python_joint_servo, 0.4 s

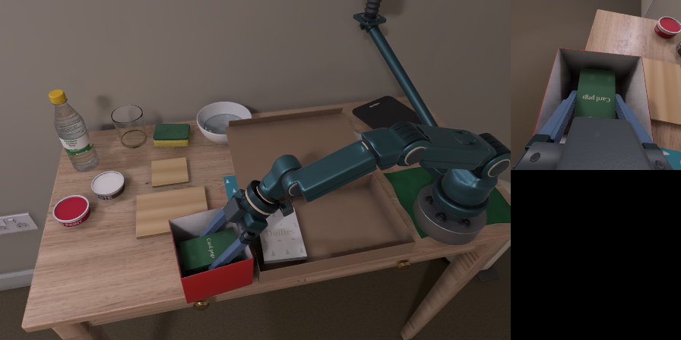R joints 9 63 49 2 28 -3, 537 -120 57, 64 -8 -77, -13 -99 0, 65. Camera 641 259 676, -32 -62 -71, -90 44 2
arm.servo_j([0.154, 1.103, 0.850, 0.036, 0.491, -0.054])
arm.gripper.move(0.065)

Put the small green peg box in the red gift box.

arm.servo_j([0.154, 1.096, 0.859, 0.036, 0.489, -0.055])
arm.gripper.move(0.080)
